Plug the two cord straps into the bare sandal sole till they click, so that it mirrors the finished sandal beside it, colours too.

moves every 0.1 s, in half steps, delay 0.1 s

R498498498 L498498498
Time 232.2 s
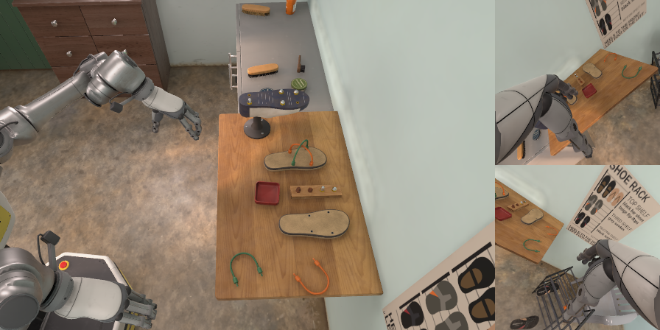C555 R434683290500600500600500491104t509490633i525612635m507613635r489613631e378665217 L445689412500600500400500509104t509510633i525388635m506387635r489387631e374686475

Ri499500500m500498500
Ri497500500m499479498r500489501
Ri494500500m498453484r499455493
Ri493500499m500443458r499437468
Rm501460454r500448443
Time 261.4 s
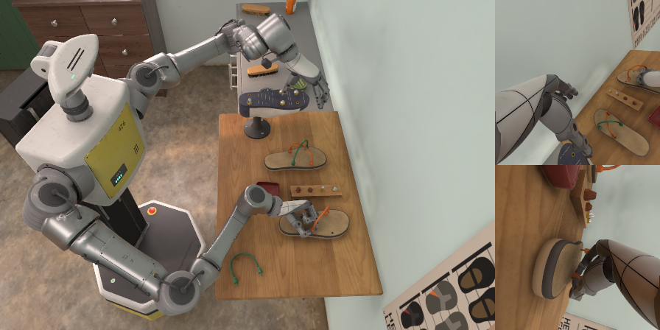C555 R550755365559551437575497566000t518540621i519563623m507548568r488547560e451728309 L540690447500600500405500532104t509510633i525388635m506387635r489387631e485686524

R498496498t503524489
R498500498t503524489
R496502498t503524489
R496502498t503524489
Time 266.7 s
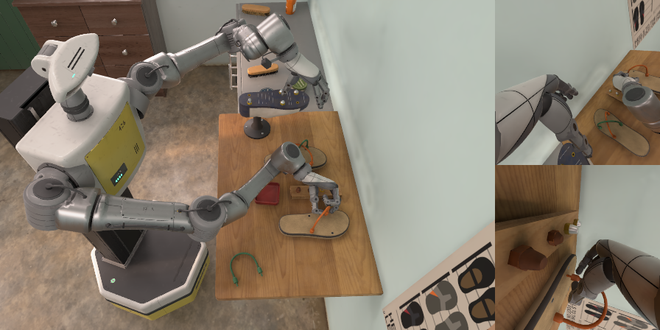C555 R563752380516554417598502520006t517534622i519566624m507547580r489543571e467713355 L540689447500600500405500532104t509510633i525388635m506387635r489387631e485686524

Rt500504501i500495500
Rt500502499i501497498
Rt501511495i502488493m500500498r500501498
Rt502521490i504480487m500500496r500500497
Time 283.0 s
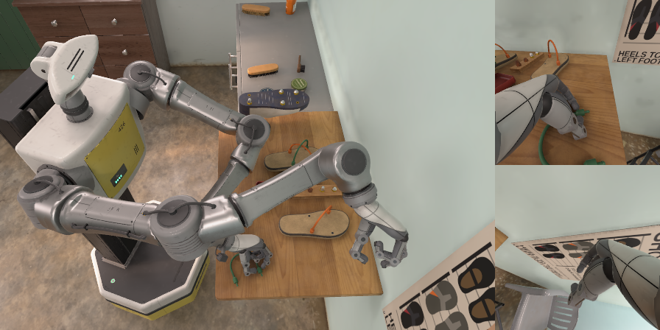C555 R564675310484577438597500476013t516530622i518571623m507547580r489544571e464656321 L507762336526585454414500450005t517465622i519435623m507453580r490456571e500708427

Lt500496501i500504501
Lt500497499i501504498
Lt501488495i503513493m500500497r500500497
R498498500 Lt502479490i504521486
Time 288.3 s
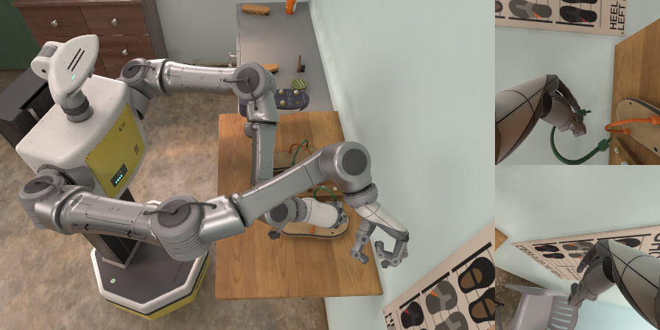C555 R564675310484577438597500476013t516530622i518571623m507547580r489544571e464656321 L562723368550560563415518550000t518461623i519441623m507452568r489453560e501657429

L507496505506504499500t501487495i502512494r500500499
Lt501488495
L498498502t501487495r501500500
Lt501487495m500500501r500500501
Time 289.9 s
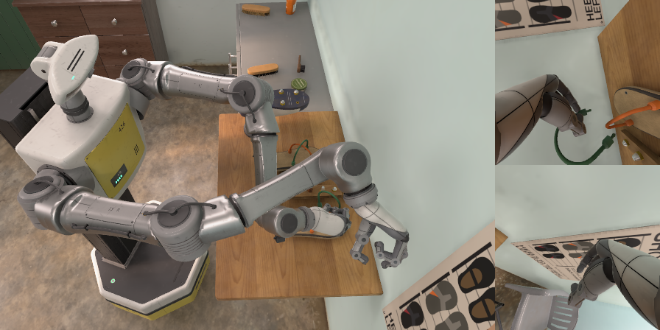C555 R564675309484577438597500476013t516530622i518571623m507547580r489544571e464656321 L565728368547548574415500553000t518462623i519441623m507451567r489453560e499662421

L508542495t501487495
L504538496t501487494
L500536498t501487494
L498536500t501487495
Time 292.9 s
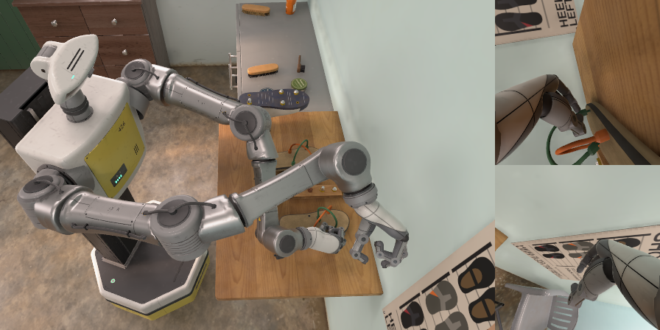C555 R564675310484577438597500476013t516530622i518571623m507547580r489544571e464656321 L567752365548547574416501554000t518462623i519442623m507451568r489453560e499683416

L496502502498498496500t503472486
L494502503497498494500t503472486
L496508502t503472486
L496514502t503472486
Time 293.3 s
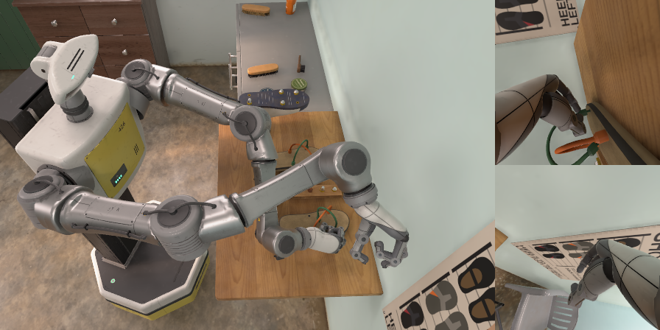C555 R564675310484577438597500476013t516530622i518571623m507547580r489544571e464656321 L567752365549547574416503553000t518461623i520442624m507451568r489453560e499683416

L496516502t503472486
L498518500t503472486
L498520500t503472486
L498522502t503472486
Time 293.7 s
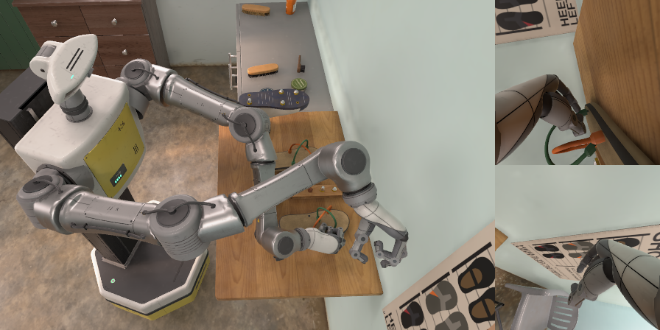C555 R563675310484577438597500476013t516530622i518571623m507547580r489544571e464656322 L567753365549546574415504553000t518461623i519442624m507451568r489453560e498685416

Lt503472486
L496512502t503472486
L498506502t503472486
L498500502t503472486
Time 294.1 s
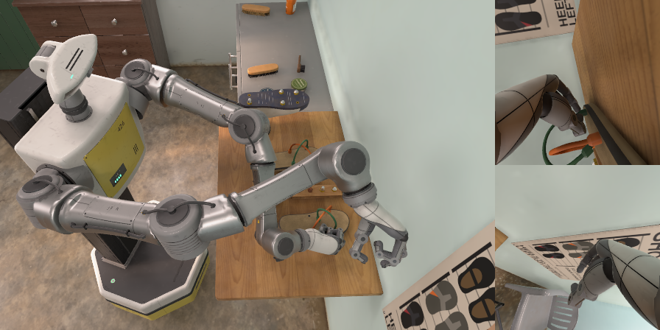C555 R564675310484577438597500476013t516530622i518571623m507547580r489544571e464656322 L567754365549546574415504553000t518461623i520442624m507451568r489453560e498686415

L496496502t503472486
L496492502t503472486
Lt503472486i505525483
L498494502t503477489i504520487
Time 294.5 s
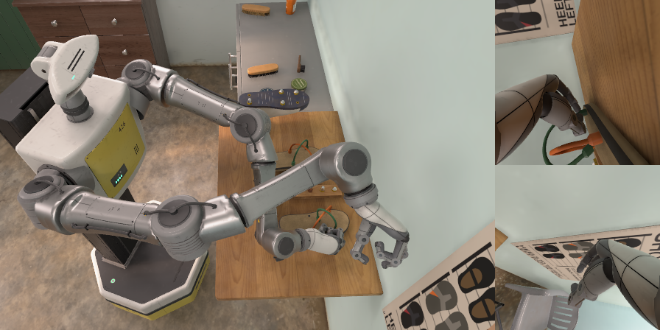C555 R564675309484577438597501476013t516530622i518571623m507547580r489544571e464656322 L567753365549547574416503553000t518461623i520442624m507451568r489453560e499685416

L498500502t502483492i503515491m500500499r500500499
L498502502t501486494i502513493
L498502500t502486494
Lt502485494r500500501
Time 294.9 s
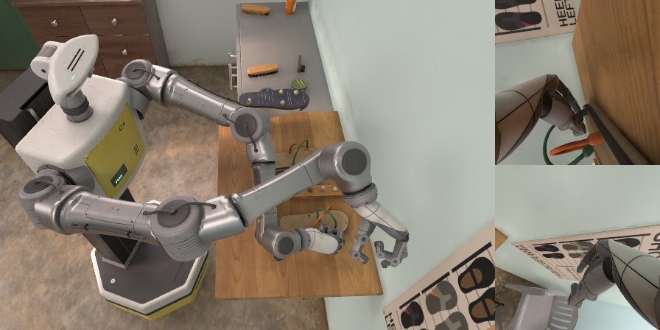C555 R564675309484577438597500476013t516530622i518571623m507547580r489544571e464655321 L567753365549547574416503553000t518461623i519442624m507451567r489453559e499685416

Lt502485494m500500501
Lt502483493i503515492
Lt502484493i503514492
Lt502481492i503516491
Lt502481491i503517490
Lt501488494i502509494m500500502r500502503
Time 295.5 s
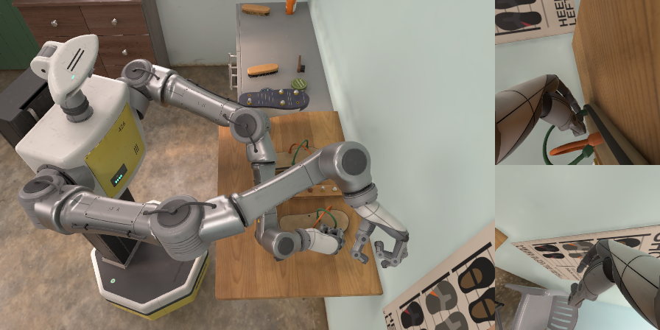C555 R564675310484577438597500476013t516530622i518571623m507547580r489544571e464655321 L567753365549547574416503553000t518461624i519442624m507451567r489453560e499685416

Lt499500497i499496498m500502508r501503507
Lt499508499i499488500m500504510r500502506
Lt499509499i498486500m500502509r500501506
Lt499509500i498490501m500500505r500501505
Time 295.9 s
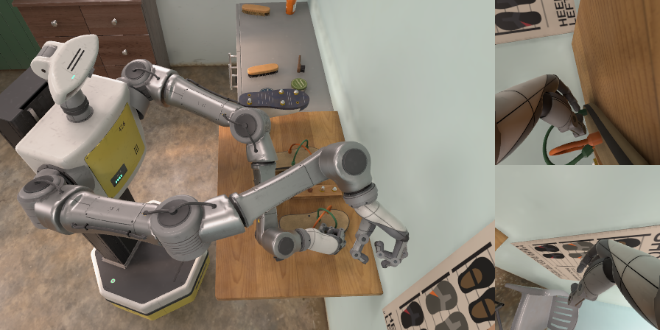C555 R564675310484577438597501476013t516530622i518571623m507547580r489544571e464656321 L567754365549547574416503553005t517465622i519434623m507454576r489456567e499685416

Lt500503500i499497500
hold
Li500501500
hold
L496496498
L487492485
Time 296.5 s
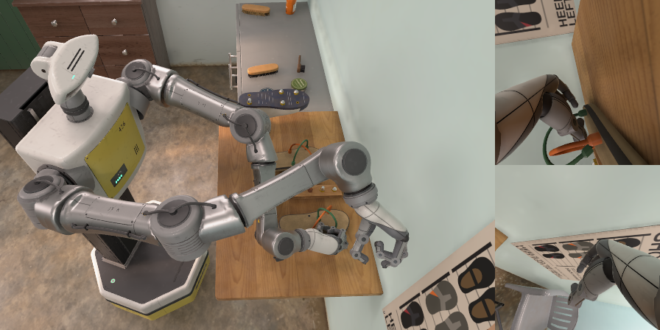C555 R564675310484577438597500476013t516530622i518571623m507547580r489544571e464655321 L567754365549547574416503553013t516470622i518428624m507453580r489457571e499685416

L477486470498498500500
L470480459498496500500
L468476457498496500500e476502454
L466460463498494500500e478490462
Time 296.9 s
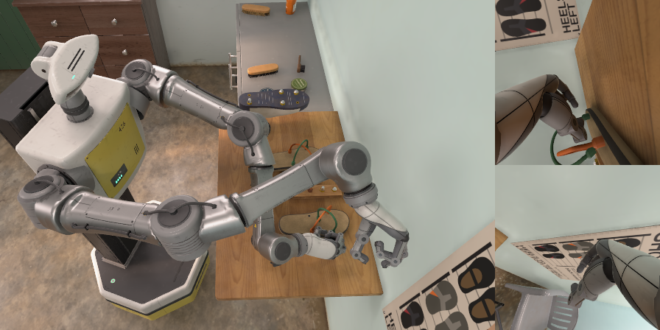C555 R564675310484577438597500476013t516530622i518571623m507547580r489544571e464655321 L563752359548547574415504552013t516470622i518428624m507453580r489457571e496685412

L470442479496490500500e486472475
L483420512494488501500
L496406541494486501500
L504400558494486501500
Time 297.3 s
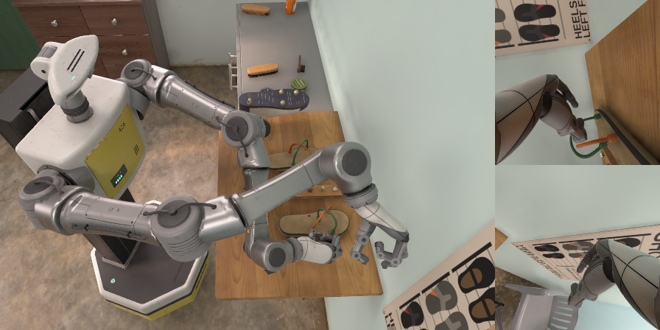C555 R564675309484577438597500476013t516530622i518571623m507547580r489544571e464655321 L557738356542550576411505546013t516470622i518428624m507453580r489457571e496674411

L506400562494486503500e519434548
L506400564494484503500e513432551
L506404568494484503500e511438551
L508416580494484503500e512446563
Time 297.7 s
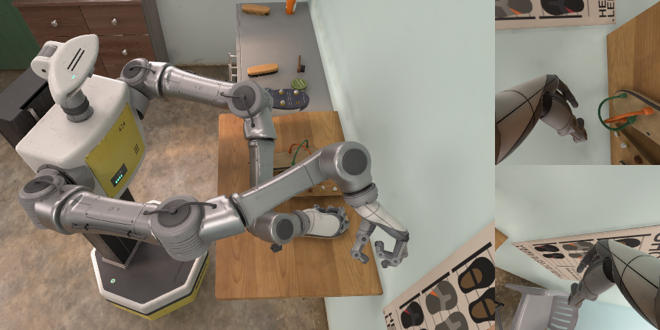C555 R564675310484577438597501476013t516530622i518571623m507547580r489544571e464655321 L558720367535554577408506538013t516470622i518428624m507453580r489457571e498662420

L509432592494482503500e513456571
L510454604494482501500e516472579
L511472611494484501500e514478587
L511486615494484503500e513484589
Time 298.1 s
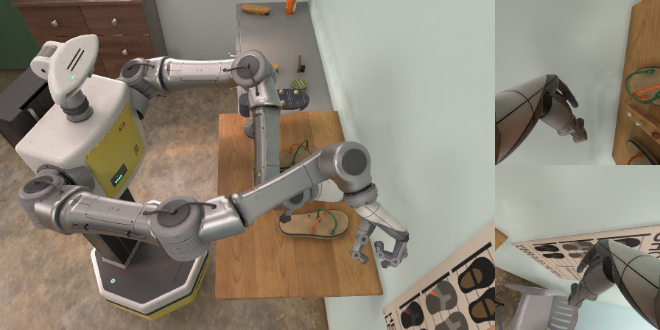C555 R564675310484577438597500476013t516530622i518571623m507547580r489544571e464655321 L560706384526558577404507527013t516470622i518428624m507453580r489457571e501652436

L511490615494484503500e509488590
L509492616494484503500
R494502505500498500500 L509492614494484503500
R488516521496492498500 L509492614494484503500
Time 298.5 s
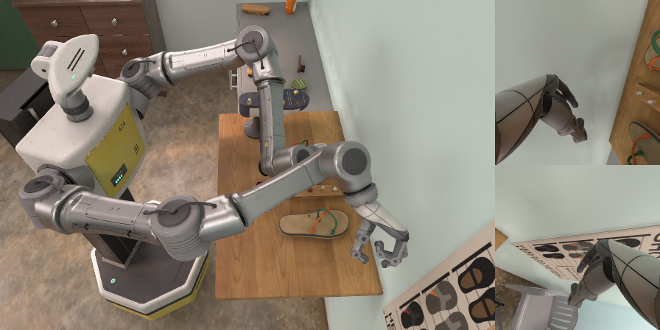C555 R564675310484577438597500476013t516530622i518571623m507547580r489544571e464656321 L562704408518562577402507517013t516470622i518428624m507453580r489457571e503648456

R482534542492484497500 L509492614494486503500e492496583
R476554563489476495500 L509492612494486501500e486494582
R471568577487470493500 L507488612494486501500e483496578
R468574583485466491500 L507486612494484503500e481498576
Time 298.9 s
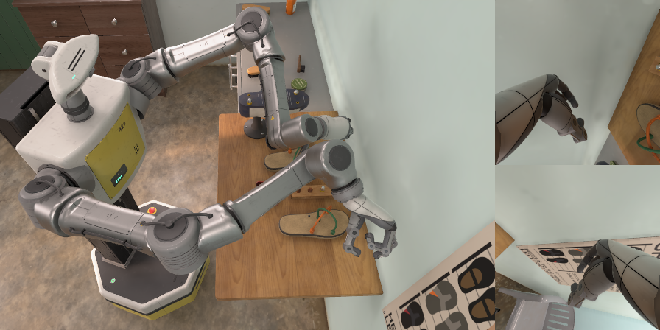C555 R562681318493573432599497487013t516530622i518571623m507547580r489544571e462659314 L564703432509566575400506507013t516470622i518428624m507453580r489457571e501646476

R468576585485466493500 L508478610494484503500e477498575
R470576585485466493500 L508470608494486501500e474496569
R470578585485466493500 L508462602496486500500e472492561
R470576585485466493500 L507458594496488500500
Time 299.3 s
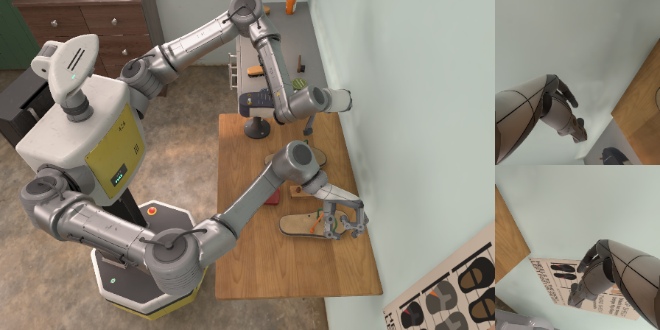C555 R557697335515565425599491512013t516530622i518571623m507547580r489544571e461666307 L566700455500569572400505496013t516470622i518428624m507453580r489457571e496645493

R470576583485466493500e509542507 L504460580496490500500
R470576583485466493500e509538511 L504468558496492500500
R468578583485466493500 L501478536498494500500
R470576583485466491500 L500488516
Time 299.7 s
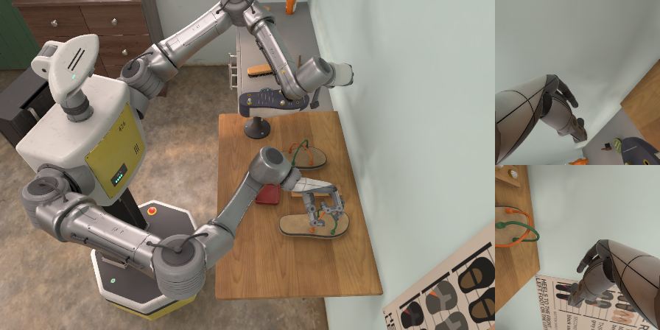C555 R552712353537555425592489537013t516530622i518571623m507547580r489544571e462674308 L568692472494572569401504488013t516470622i518428624m507453580r489457571e490643504

R470576581485466491500
R470576581485466493500e513546527 L496496500e506500495
R473576577485466493500e511544529 Le505498493
R486578562487470493500e509546527
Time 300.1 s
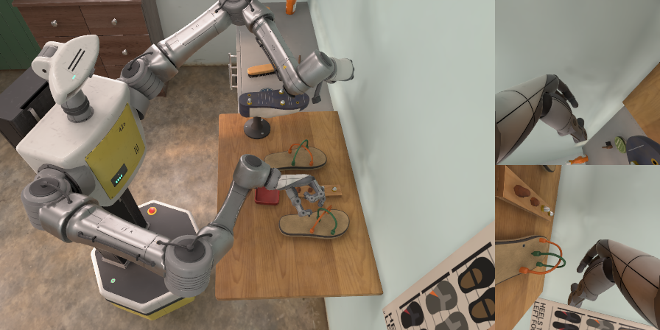C555 R547728371557544431580490559013t516530622i518571623m507547580r489544571e465684312 L568691474493572569401504487013t516470622i518428624m507453580r489457571e489643505

R498582538489476495500e504552520
R513576511494484497500e499548510
R521566492496490498500e496542504
R521552486498494498500e496532502
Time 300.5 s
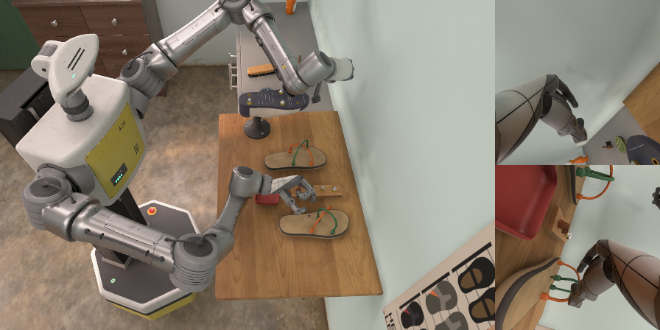C555 R548744380570536438568492573013t516530622i518571623m507547580r489544571e466693317 L568691475494572569401504487013t516470622i518428624m507453580r489457571e489643505

R515536489
R507518493
R502504496502498500500
hold
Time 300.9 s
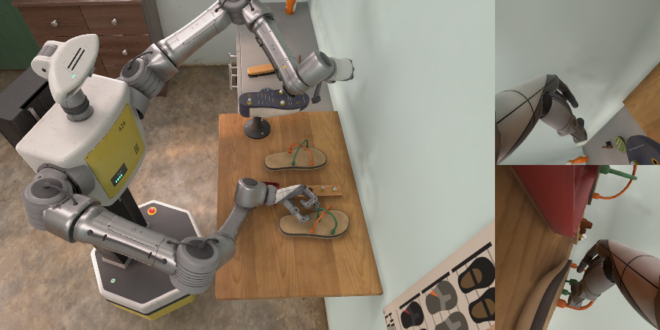C555 R551752379572535440566493575013t516530622i518571623m507547580r489544571e465698317 L568691474494572569401504487013t516470622i518428624m507453580r489457571e489643505

hold
hold
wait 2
R500498496 L496498496
hold
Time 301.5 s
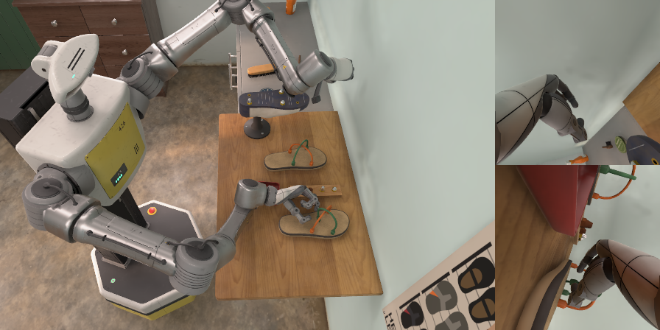C555 R552752378572535441565492575013t516530622i518571623m507547580r489544571e465698317 L568691474493572569401504487013t516470622i518428624m507453580r489457571e489643505

hold
hold
R505496491498502504500
R515496485497504506500
